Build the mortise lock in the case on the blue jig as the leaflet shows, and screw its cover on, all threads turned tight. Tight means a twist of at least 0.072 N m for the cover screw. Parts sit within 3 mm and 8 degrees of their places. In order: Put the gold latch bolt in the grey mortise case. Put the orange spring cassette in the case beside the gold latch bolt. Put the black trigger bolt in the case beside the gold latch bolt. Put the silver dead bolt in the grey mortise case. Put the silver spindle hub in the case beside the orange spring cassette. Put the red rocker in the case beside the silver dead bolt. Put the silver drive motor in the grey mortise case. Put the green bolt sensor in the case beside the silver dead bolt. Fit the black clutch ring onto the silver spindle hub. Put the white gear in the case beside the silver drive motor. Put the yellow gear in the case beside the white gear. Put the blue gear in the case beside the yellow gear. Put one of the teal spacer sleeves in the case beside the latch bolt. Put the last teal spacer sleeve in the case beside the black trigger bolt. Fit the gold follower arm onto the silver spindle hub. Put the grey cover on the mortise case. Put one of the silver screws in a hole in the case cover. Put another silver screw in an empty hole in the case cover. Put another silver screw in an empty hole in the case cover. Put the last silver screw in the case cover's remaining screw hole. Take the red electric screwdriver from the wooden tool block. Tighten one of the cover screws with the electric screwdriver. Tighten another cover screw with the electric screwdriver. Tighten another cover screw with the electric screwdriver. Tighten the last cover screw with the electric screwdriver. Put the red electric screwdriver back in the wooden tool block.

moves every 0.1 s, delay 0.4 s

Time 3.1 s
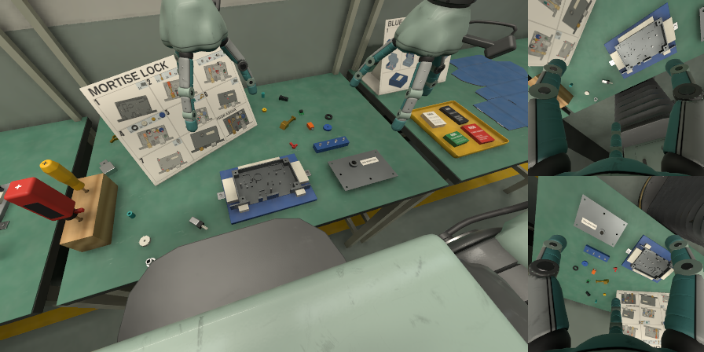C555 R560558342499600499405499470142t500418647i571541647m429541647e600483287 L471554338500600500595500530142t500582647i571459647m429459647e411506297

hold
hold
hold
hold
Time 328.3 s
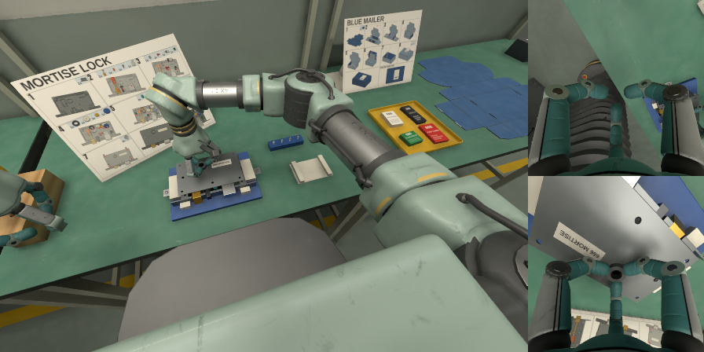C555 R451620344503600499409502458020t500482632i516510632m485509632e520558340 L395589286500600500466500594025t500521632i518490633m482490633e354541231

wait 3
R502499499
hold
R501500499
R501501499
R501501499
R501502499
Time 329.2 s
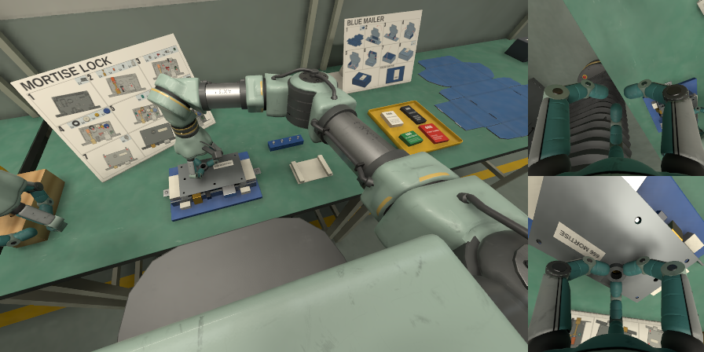C555 R452620344503600499409502458020t500482632i516510632m485509632e520559340 L395589286500600500466500594025t500521632i518490633m482490633e354541231

R501502499
R501503499
hold
hold
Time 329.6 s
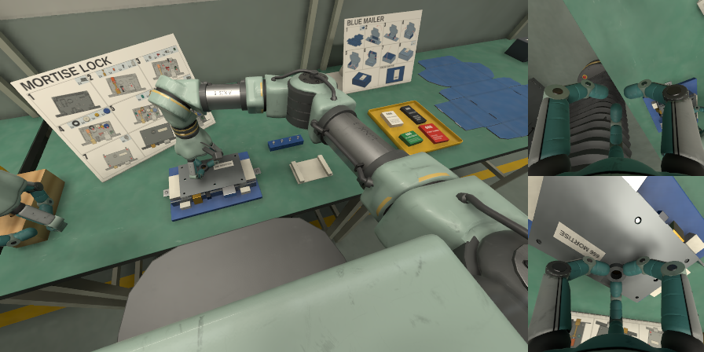C555 R452621344503600499409502458020t500482632i516510632m485509632e520559340 L395589286500600500466500594025t500521632i518490633m482490633e354541231

hold
hold
R502499499t500507496i489495493m510497495
Rt500500501i499500500m501500500
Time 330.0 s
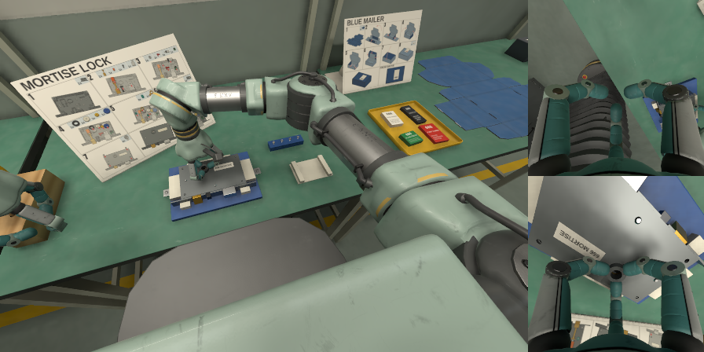C555 R452622344503600499409502458020t500482632i516510632m485509632e520560340 L395589286500600500466500594025t500521632i518490633m482490633e354541231

Rt500498500i501501500m499501500
Rt500497500i502501500m498501500
Rm498501500
hold
Ri501500500
hold
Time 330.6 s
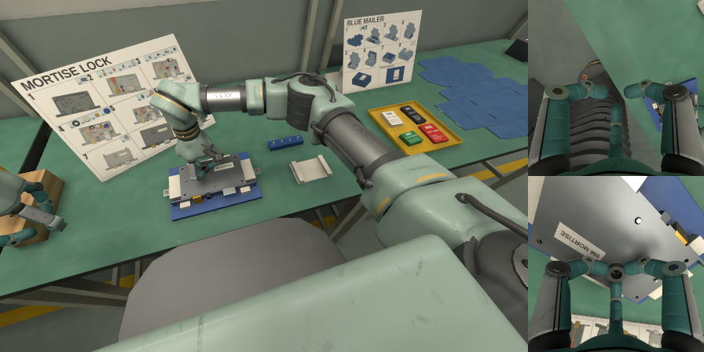C555 R452622344503600499409502458024t500480633i517511633m484510632e520560340 L395589287500600500466500594025t500521632i518490633m482490633e354541231

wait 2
R501498499m498501501
R501495499
R501491499
R501485499
R501481499
R501480499
R501483499
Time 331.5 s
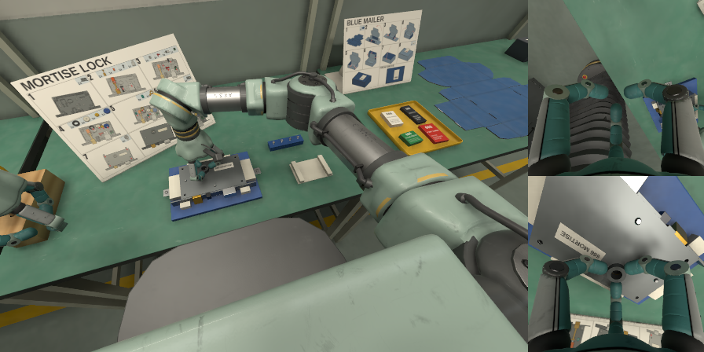C555 R452622344503600499409502458027t500478632i519511632m481511632e520560340 L395589287500600500466500594025t500521632i518490633m482490633e354541231

hold
hold
hold
hold
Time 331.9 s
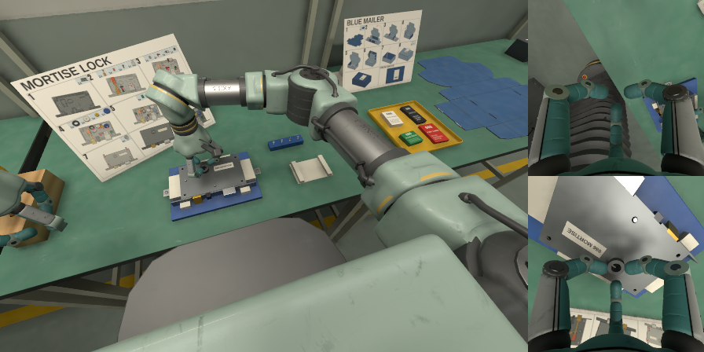C555 R452617344503600499409502458028t500478632i519511632m481511633e520557340 L395589287500600500466500594025t500521632i518490633m482490633e354541231

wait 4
R504495501t500505500i496498500m504497500
R508491504500499500500
R523488512500495501500t500505500i496497500m505497500
R539488522500490501500t500501500i498499499m503499499
R555491531500485501500t500505497i492495495m508496495
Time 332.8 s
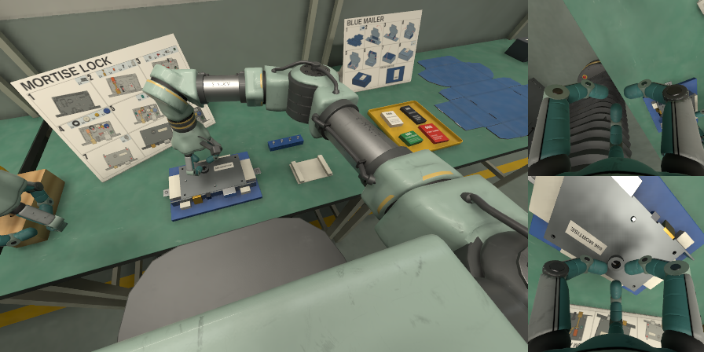C555 R451615344503600499409502458028t500478632i519511632m481511633e520555341 L395589287500600500466500594025t500521632i518490633m482490633e354541231

R564494536501481501500t500501499i498499499m503499498
R568496538501479501500t500505497i493496496m507496496
R570498539500478501500t500499502i503501503m497502503
R570498539500478501500
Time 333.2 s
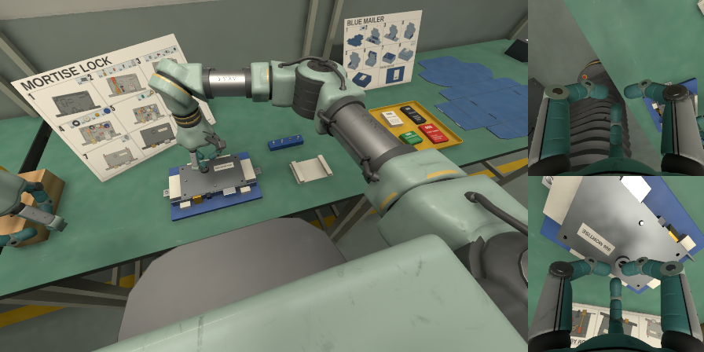C555 R456613346503600499411502455017t500484632i515509632m486508633e525553342 L396589287500600500466500594025t500521632i518490633m482490633e354541231

R570500539500479501500i504502503
R568505539500479501500m498501501
R565512537500479501500t500499500
R553523529500483501500
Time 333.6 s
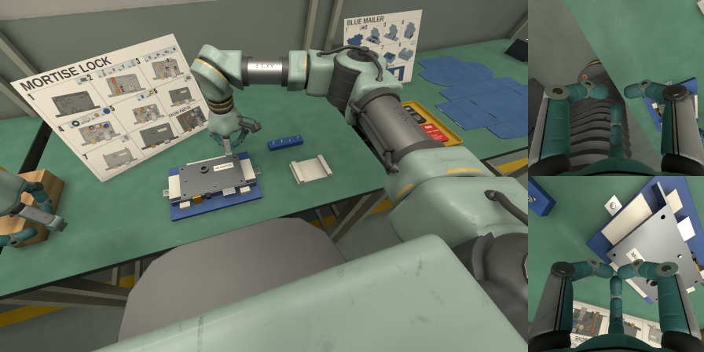C555 R474612358502600500421501438007t500487630i509505629m491505629e543550345 L395589286500600500467500594025t500521632i518490633m482490633e354541231

R537531520500487501500
R521530511
R510522505
R505512502
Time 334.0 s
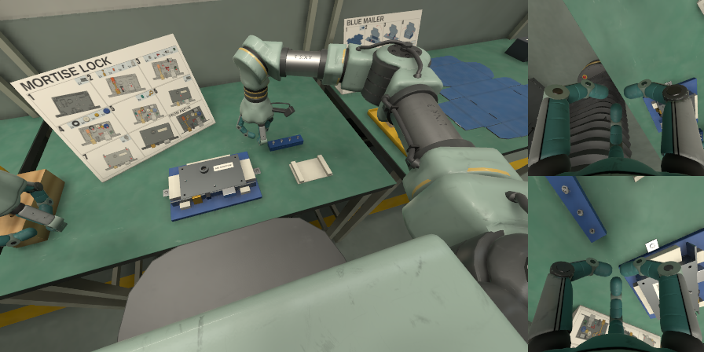C555 R496614371500600500439500421014t500485632i513507632m487508633e563549344 L395589286500600500466500594025t500521632i518490633m482490633e354541231

hold
hold
hold
hold
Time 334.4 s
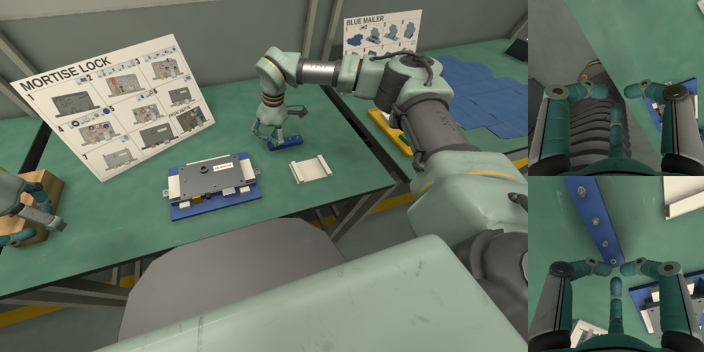C555 R503622375500600499446499416015t500484632i513507632m487508633e565553343 L395589286500600500466500594025t500521632i518490633m482490633e354541231

hold
hold
R500499499
hold
hold
R500499499
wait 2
R502499499
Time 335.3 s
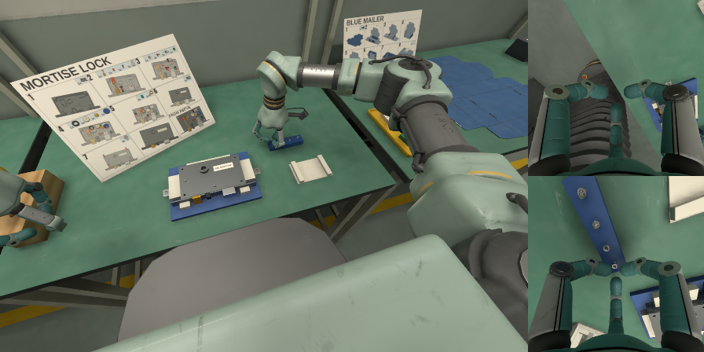C555 R503623375500600500446500416015t500484632i513507632m487508633e566554343 L395589286500600500466500594025t500521632i518490633m482490633e354541231

R503501500
R505502501
R505504501
R504504501
R503505500
R502505499
R501506499
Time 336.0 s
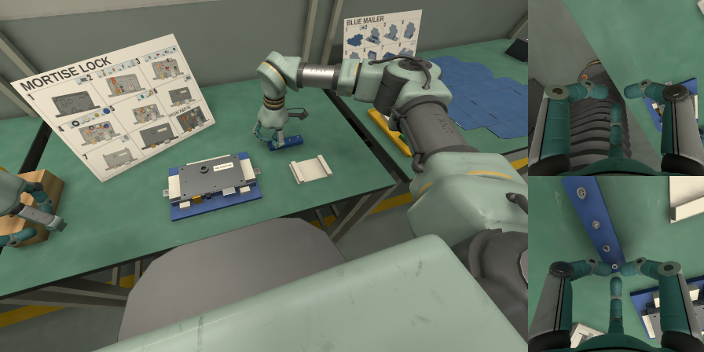C555 R503624375500600500446500416015t500484632i513507632m487508633e566554343 L395589286500600500466500594025t500521632i518490633m482490633e354541231

R501506499
hold
hold
R501499499
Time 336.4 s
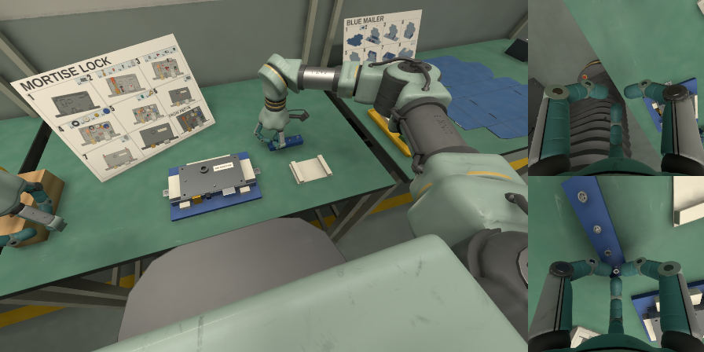C555 R504626376500600500446500416015t500484632i513507632m487508633e566556343 L395589286500600500466500594025t500521632i518490633m482490633e354541231

hold
hold
Ri500501501
Rt500500501
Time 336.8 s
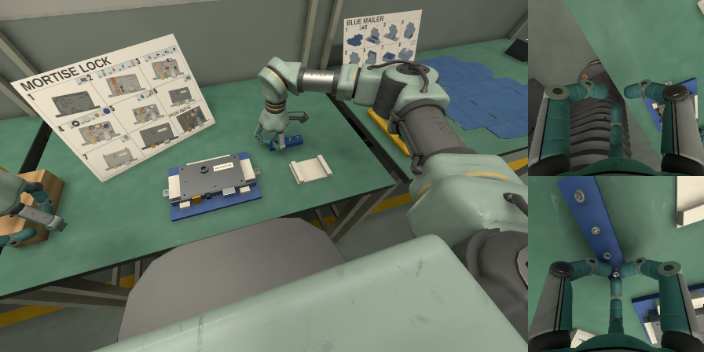C555 R504627376500600500446500416014t500485633i513508633m487508632e566556343 L395589286500600500466500594025t500521632i518490633m482490633e354541231

Rm499500501
Rt500503500i497499500m502498500
Rt500505500i496498500m504497500
R501500499t500505500i496497500
R501501500t500505500i496497500m504498500
Rt500500499i500499500m501500500
Rt500501498i497498497m503499497
Rt500502497i496497496m505497496
Rt500503498i496498497m504498497
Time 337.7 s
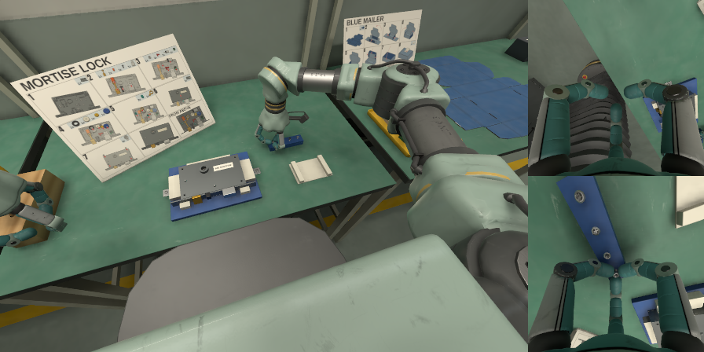C555 R504627376500600500446500416007t500489633i510506633m490505633e566556343 L395589286500600500466500594025t500521632i518490633m482490633e354541231

hold
hold
R501494499
R500486498
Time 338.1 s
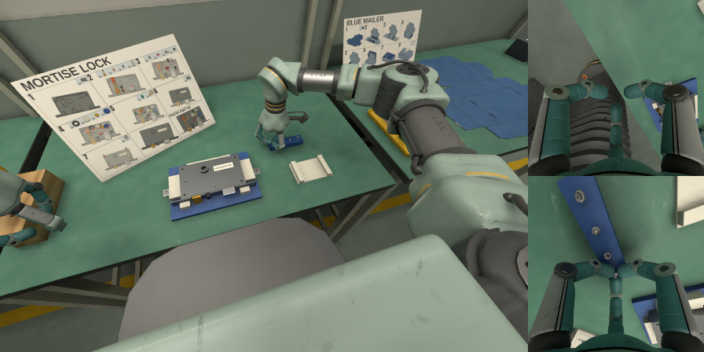C555 R504627376500600500446500416005t500489632i509505632m491505632e566556343 L395589287500600500466500594025t500521632i518490633m482490633e354541231

R494468496500503500500
R485453492501507500500
R465454484500513500500
R446465475500518500500
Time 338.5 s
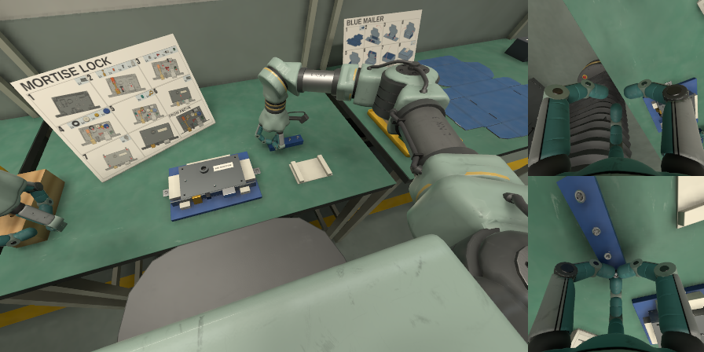C555 R504627376500600500446500416005t500489632i509505631m491505631e566556343 L395589287500600500466500594025t500521632i518490633m482490633e354541231

R430480468500521500500
R422491465500523500500
R419496464500524500500
R419498463500524500500
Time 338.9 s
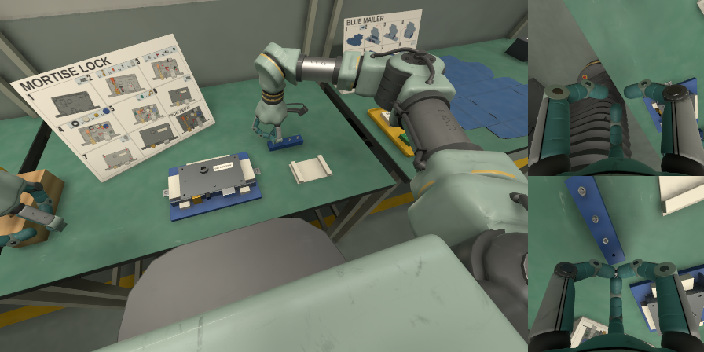C555 R501617374500600500441500419005t500489632i509505632m491505631e564551344 L395589286500600500466500594025t500521632i518490633m482490633e354541231

R419498463500524500500
R419498462500524501500m502497498
R419500463500524501500
R421502463500523501500
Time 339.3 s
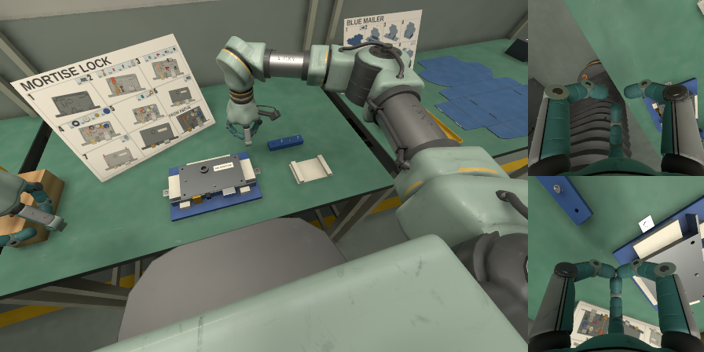C555 R480612365500600500425500434005t500489632i509505632m491505631e547550345 L395589286500600500466500594025t500521632i518490633m482490633e354541231

R430508468500518501500
R443514473500513500500
R463516482
R481514489m503499499
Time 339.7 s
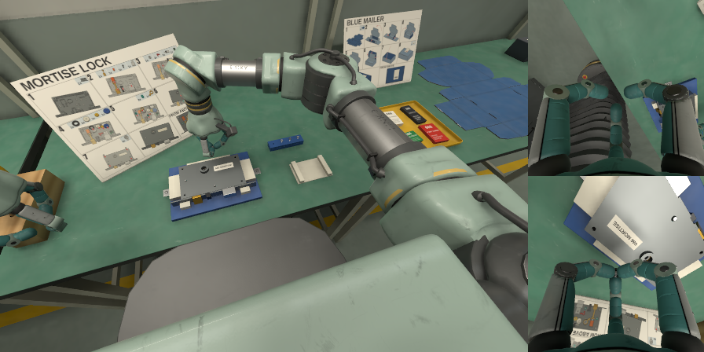C555 R455612354500600500411500454005t500489632i509505632m490504631e525552342 L395589286500600500466500594025t500521632i518490633m482490633e354541231

hold
R499504498
hold
R501499499500500501500
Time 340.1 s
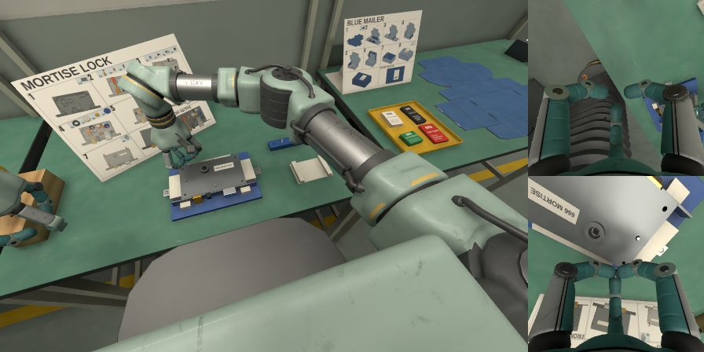C555 R436616346501600499405500470005t500489632i509505632m490504631e506555335 L396589287500600500466500594025t500521632i518490633m482490633e354541231

hold
hold
Rm504498498
hold
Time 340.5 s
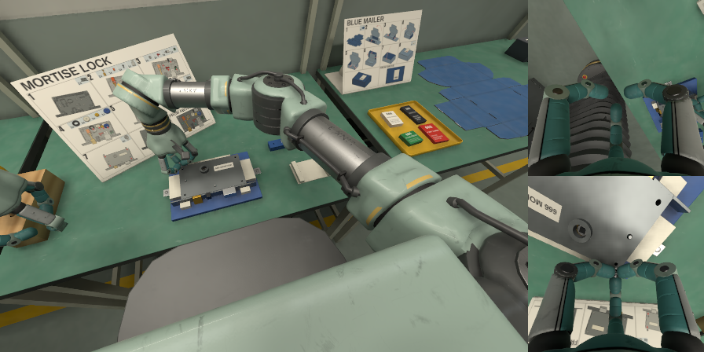C555 R434618345500600500404500471005t500490632i509505632m490505632e504556333 L396589287500600500467500594025t500521632i518490633m482490633e354541231

hold
hold
hold
hold
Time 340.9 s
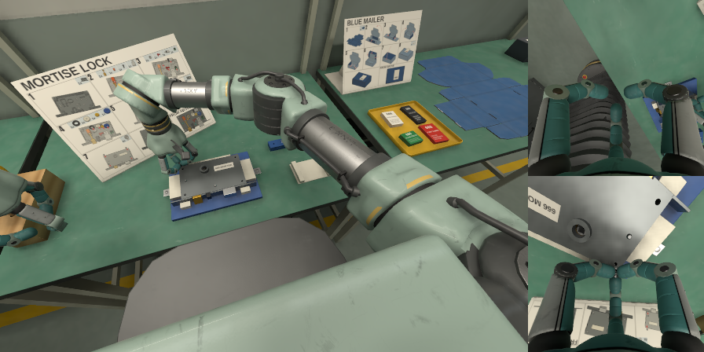C555 R434618345500600500404500471005t500490632i509505632m490505632e504556334 L396589287500600500466500594025t500521632i518490633m482490633e354541231

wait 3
R502499499
R502501499
R502503499
R502504499
R502505499
hold
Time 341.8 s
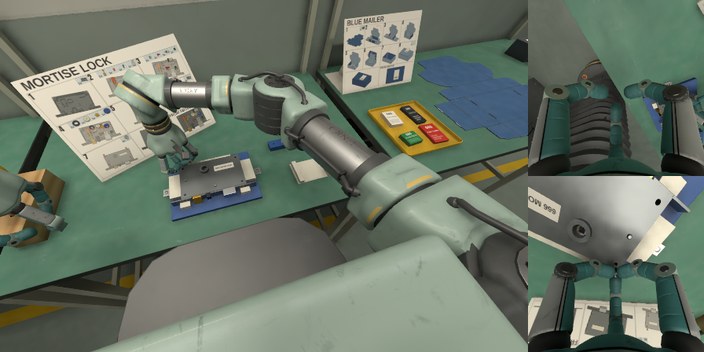C555 R434618345500600500404500471005t500490632i509505632m491505632e504556334 L396589287500600500466500594025t500521632i518490633m482490633e354541231

R502503499i497498499m504498497
hold
R502501499
R501501499
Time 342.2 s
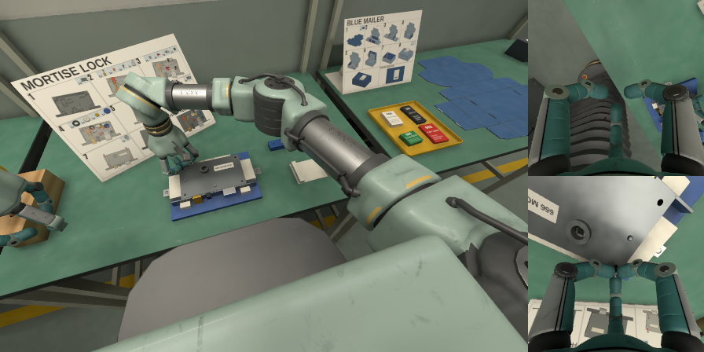C555 R434620345500600500404500471005t500490632i509505632m491505632e504557334 L396589287500600500466500594025t500521632i518490633m482490633e354541231

R501501499
R501501499
hold
R501500499
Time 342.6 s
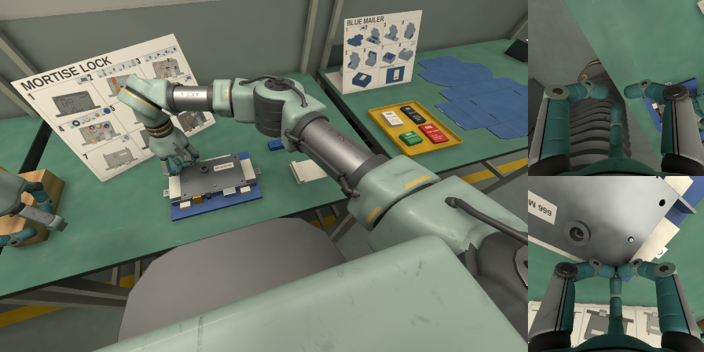C555 R435621345500600500404500471005t500490632i509505632m491505632e505558333 L396589287500600500466500594025t500521632i518490633m482490633e354541231

R501500499
R501501499
R502501499
R502501499
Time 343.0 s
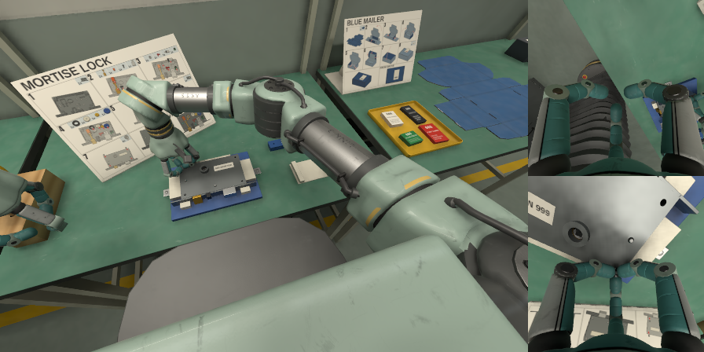C555 R435621345500600500404500471005t500490632i509505632m491505632e504559333 L396589287500600500466500594025t500521632i518490633m482490633e354541231

R502502499
R502502499
R501502499t500502499i496497497m503498498
R501498499
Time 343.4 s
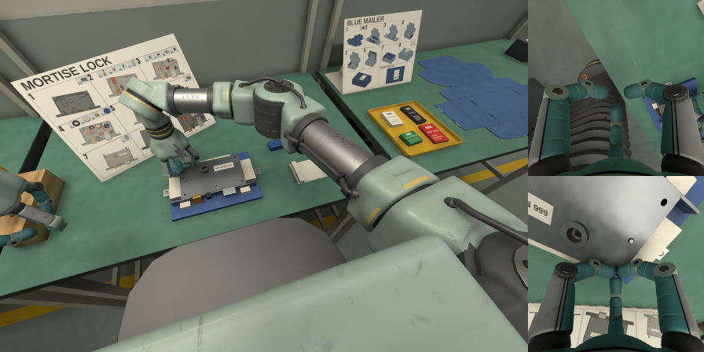C555 R434622345500600500404500471005t500490632i509505633m491505632e504559333 L396589287500600500466500594025t500521632i518490633m482490633e354541231

hold
hold
hold
hold
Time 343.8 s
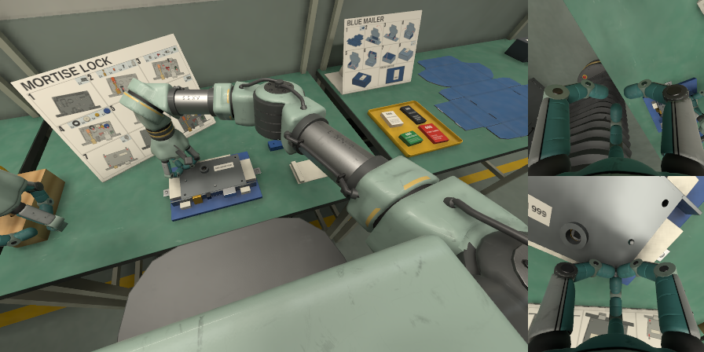C555 R434622344500600500404500471005t500489632i509505632m491505632e504559333 L396589287500600500466500594025t500521632i518490633m482490633e354541231

hold
Ri497499498
Rt500501499i499499499m501499499
Rt500499500i501500500m499500500
Rt500498500i502501500m498501500
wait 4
Rt500499500i500501500m499501500
R502497499
R502494499
R502488500m500501500
R501483500i501500500m500501500
R501481500m500501500
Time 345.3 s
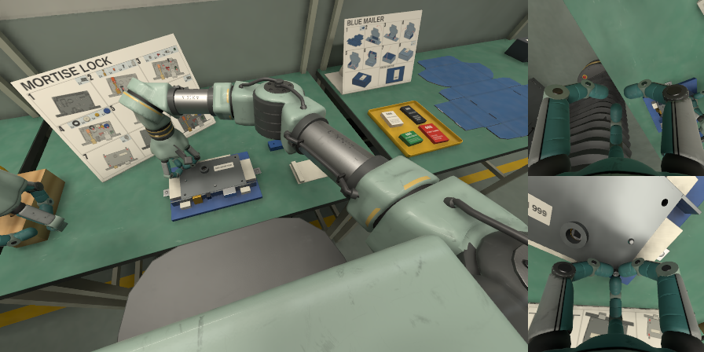C555 R434622344500600500404500471010t500487632i511506632m489506632e504559333 L396589287500600500466500594025t500521632i518490633m482490633e354541231

R501481499m500500501
R502486498
R502490499
hold
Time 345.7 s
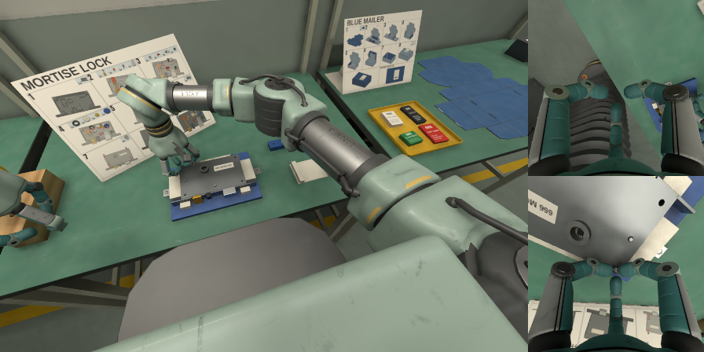C555 R434619345500600500404500471011t500486632i512507632m488507632e505557334 L396589287500600500466500594025t500521632i518490633m482490633e354541231

hold
hold
hold
hold
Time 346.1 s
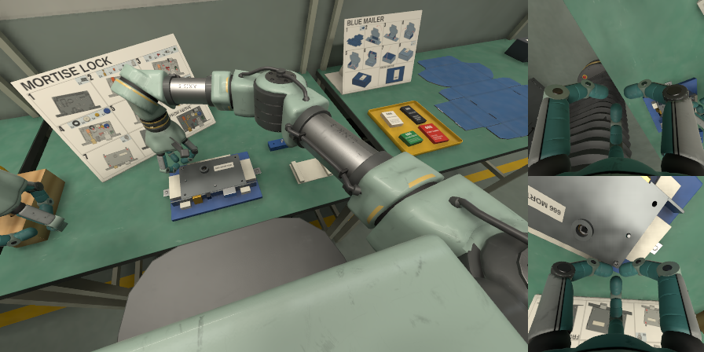C555 R435615344500600500404500471012t500486632i512507632m488507633e505555334 L396589287500600500466500594025t500521632i518490633m482490633e354541231

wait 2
R504495500t500498501i501501501m498501500
R510491503500499500500
R528488511500492500500t500499500i501501500
R549488519500485500500
R567491527500476500500
R578494531500471500500
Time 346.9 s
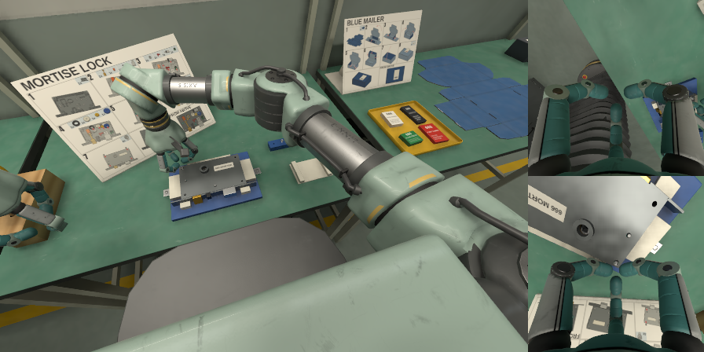C555 R435615345500600500404500471013t500485633i513507633m488507633e505554334 L396589287500600500466500594025t500521632i518490633m482490633e354541231

R583497533500468500500
R585498534500467500500
R585498534500466499500
R585499534500466499500
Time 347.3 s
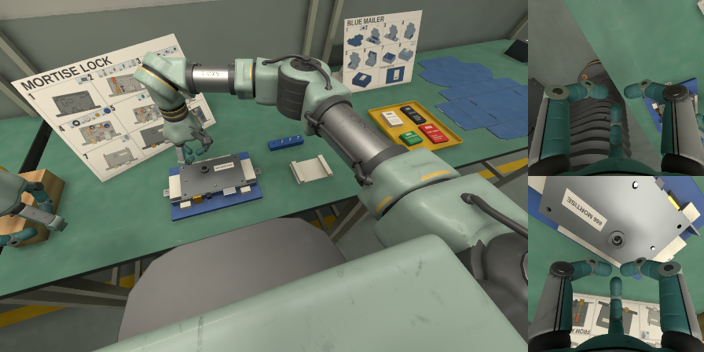C555 R448612351500600500410500457015t500485632i513508632m487508633e515552339 L396589287500600500466500594025t500521632i518490633m482490633e354541231

R585499534500466499500
R586500534500466500500
R585503534500466500500
R581509532500467500500
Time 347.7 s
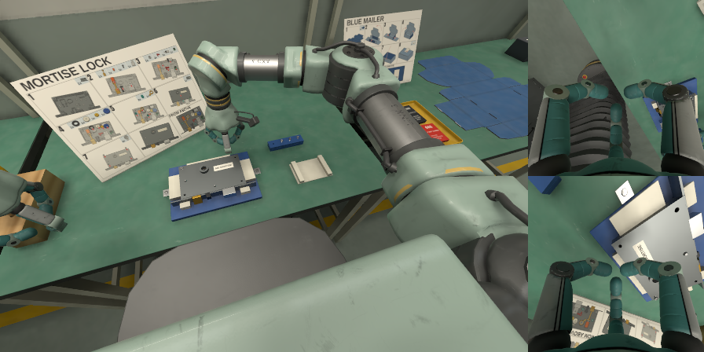C555 R475612362500600500433500426015t500485632i513508632m486508633e544548345 L395589286500600500466500594025t500521632i518490633m482490633e354541231

R566521526500473500500
R548531519500481500500
R529532510
R514524505
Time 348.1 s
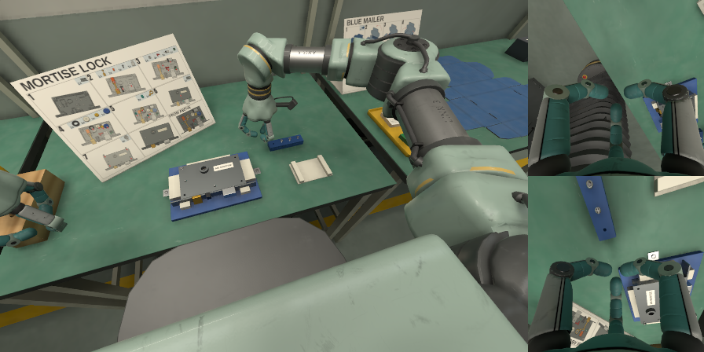C555 R497612372500600500458500409015t500485632i513508632m486508633e559546345 L395589286500600500466500594025t500521632i518490633m482490633e354541231

R506513501
hold
hold
R501500499
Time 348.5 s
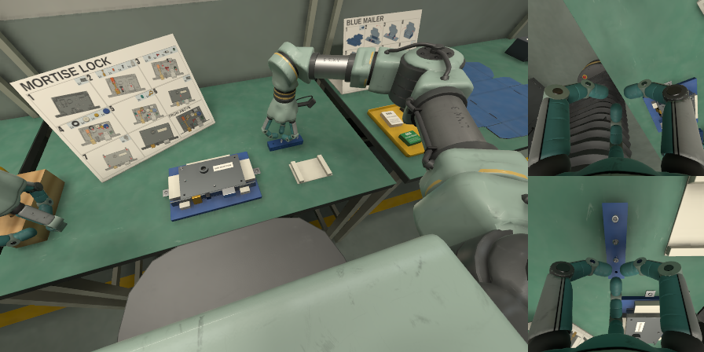C555 R511621378500600500477500403015t500485632i513508632m486508633e571550342 L395589286500600500466500594025t500521632i518490633m482490633e354541231

hold
hold
hold
hold
R500499499
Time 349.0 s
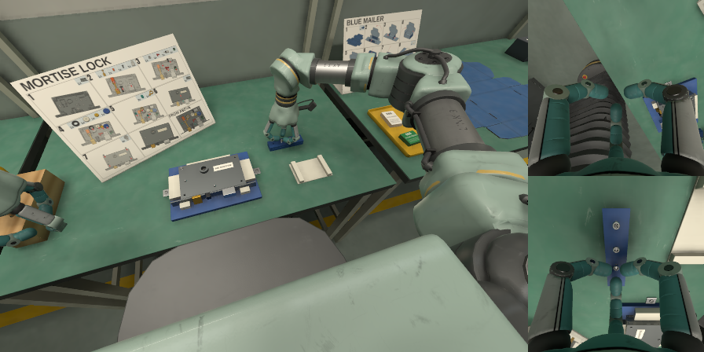C555 R512623378500600500478500403015t500485632i513508632m486508633e571551342 L395589286500600500466500594025t500521632i518490633m482490633e354541231

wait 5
R500500499
R501501499
R501503499
R501504499
R501505499
R501506499501499500500
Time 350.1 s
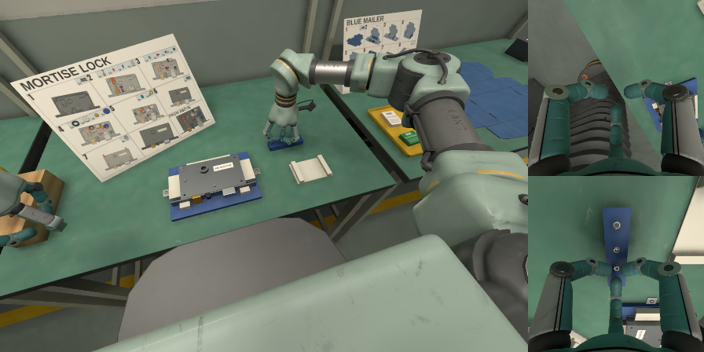C555 R511623378500600500478500403015t500485632i513508632m486508633e571551342 L395589286500600500466500594025t500521632i518490633m482490633e354541231

R501506499
R501506499
R501505499500500500500
hold
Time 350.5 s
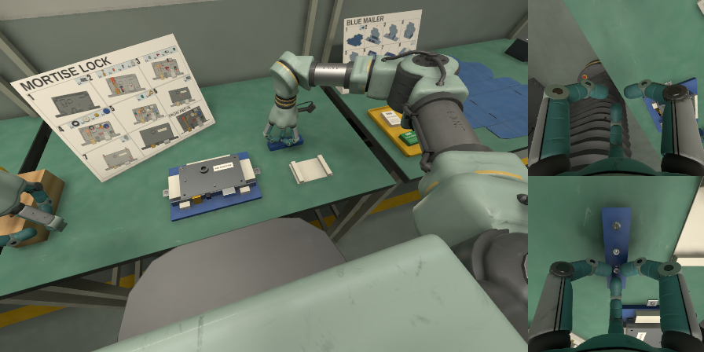C555 R511625378500600500478500403015t500485632i513508632m486508633e571552342 L395589286500600500466500594025t500521632i518490633m482490633e354541231

hold
hold
Rt500504500i497498500m503498500
R501501499t500505500i496498500m504498500
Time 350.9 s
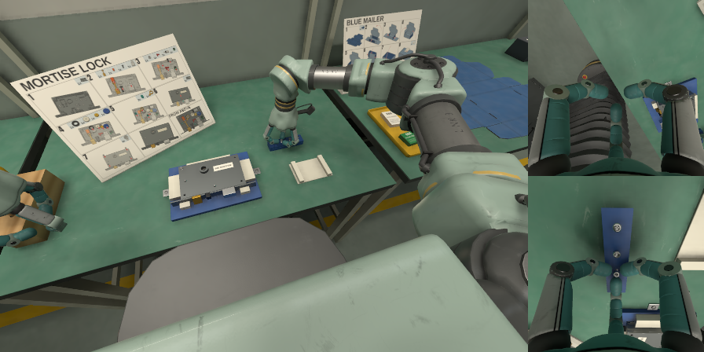C555 R511627378500600501478501402014t500485632i513507632m487508632e571553342 L395589286500600500466500594025t500521632i518490633m482490633e354541231

Rm504498500
R501502499t500504500i496498500m504498500
Rt500499500i499500500m500499500
R501501499t500501499i497498498m503498498
Rt500502498i496498497m504498497
